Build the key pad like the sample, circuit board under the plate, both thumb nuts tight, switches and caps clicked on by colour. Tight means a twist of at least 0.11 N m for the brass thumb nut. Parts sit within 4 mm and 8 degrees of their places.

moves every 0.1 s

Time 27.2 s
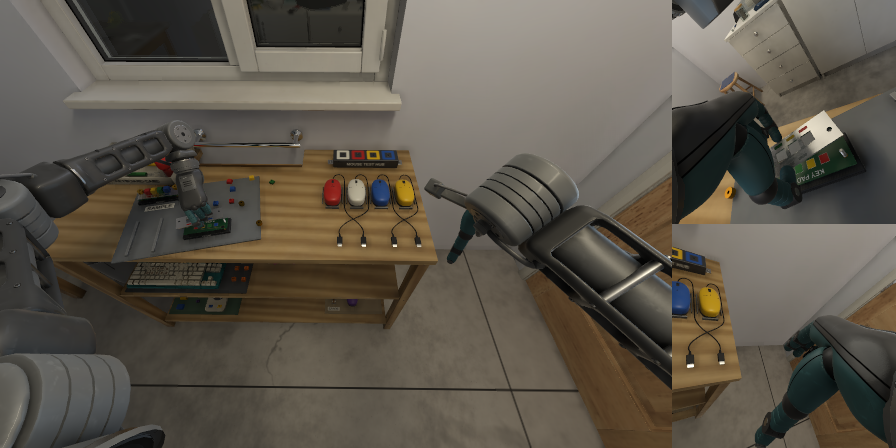C552 R560597316501600500565499576096t515488623i521606624m504606625r487607622e588561218 L404642362504600497469504595021t517479607i517429608m506456564r490458557e374574307

L511504499501516499500
L505505500500511500500
L502504500500506500500
hold
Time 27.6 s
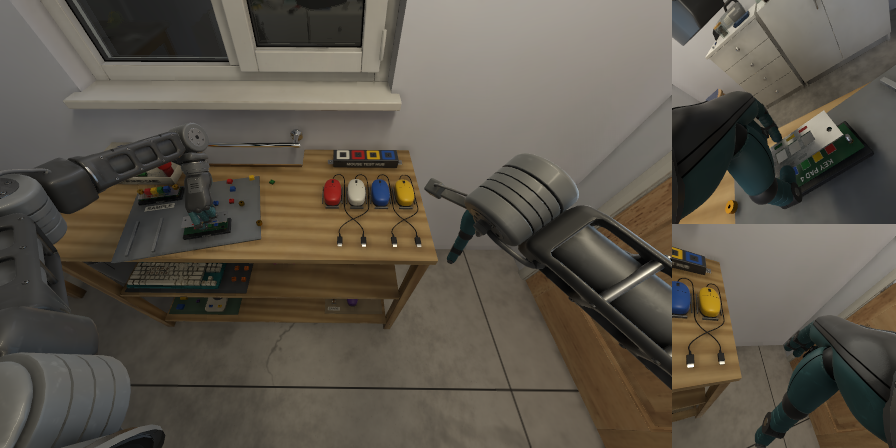C552 R560597316501600500565499576096t515488623i521606624m504606625r487607622e589561218 L406643362504600497483503598021t517479607i517429608m506456564r490458557e377573309

hold
hold
L499501500
L498503501
L496504501
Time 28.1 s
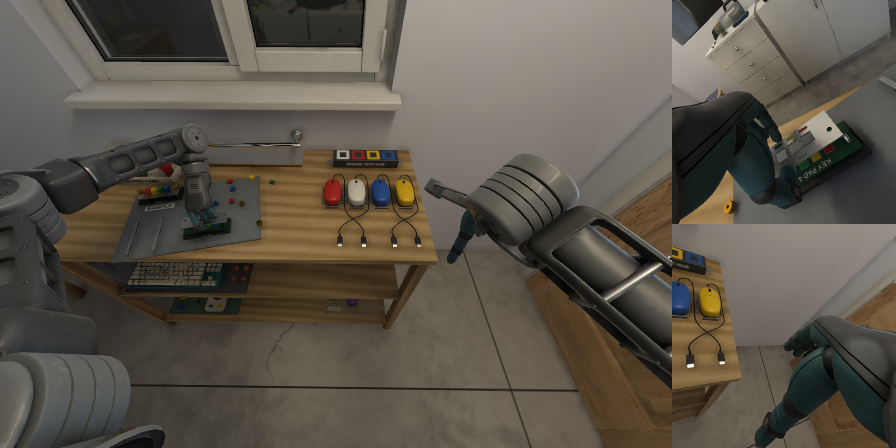C552 R560597316501600500565500576096t515488623i521606624m504606625r487607622e589561218 L406644362504600497483503598021t517479607i517429608m506456564r490458557e377573309

L496504501
L496504501
L496504501
L496504501501499500500
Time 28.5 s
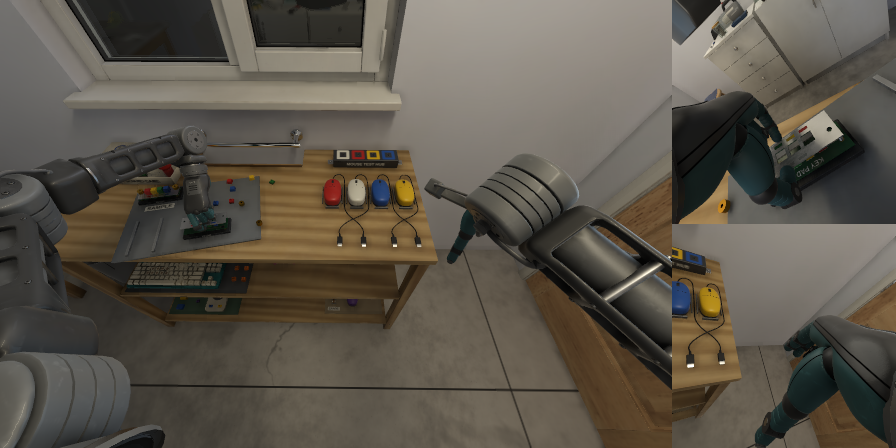C552 R560597316501600500565500576096t515488623i521606624m504606625r487607622e589561218 L404645363504600497483503598021t517479607i517429608m506456564r490458557e377573309

L496504500
L496505500
L498505500
L500505501
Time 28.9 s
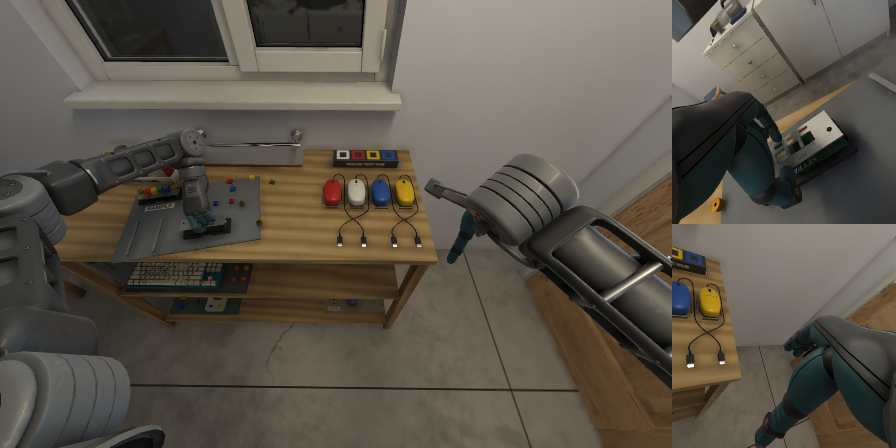C552 R560597316501600500565500576096t515488623i521606624m504606625r487607622e589561218 L403647363504600498482503598021t517479607i517429608m506456564r490458557e377574309

L501505500
L500505500
L500505500
L500505500
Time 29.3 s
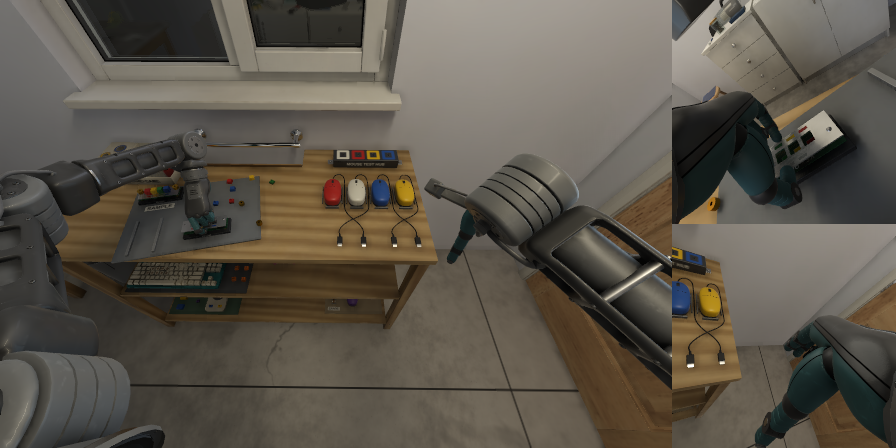C552 R560597316501600500565500576096t515488623i521606624m504606625r487607622e589561218 L403649363504600498482502598021t517479607i517429608m506456564r490458557e377574310

L500505500
L500504500
hold
hold
hold
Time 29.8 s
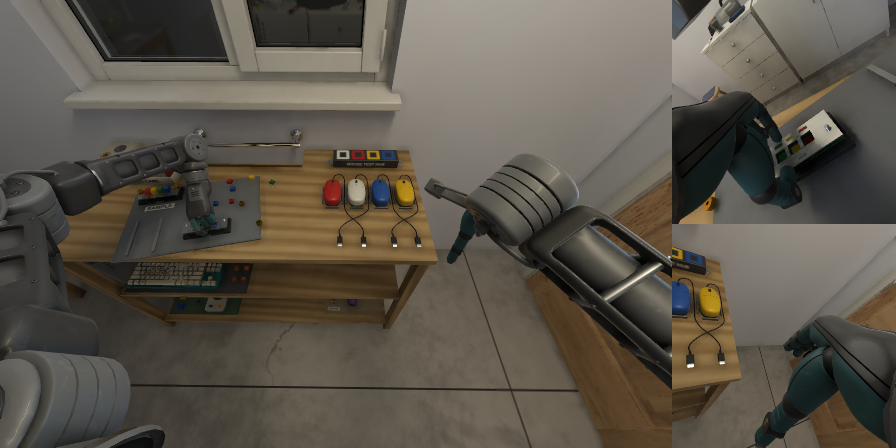C552 R560597316501600500565500576096t515488623i521606624m504606625r487607622e589561218 L403651363504600498482503598021t517479607i517429608m506456564r490458557e378574310

Lt499499500i500503499
Lt499500500i500501500
Lt500502500i500498500
Lt499504500i500495500
